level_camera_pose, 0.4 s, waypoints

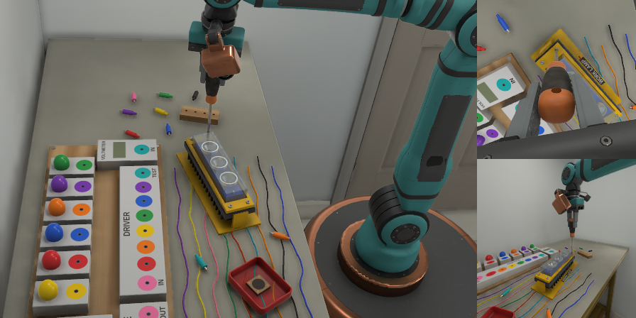R 20 747 1126, 0 100 0, 100 0 -9, 32. Camera 971, 7 65 75, 99 -10 0
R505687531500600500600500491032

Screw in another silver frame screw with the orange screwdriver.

R505687531500600500588500452023
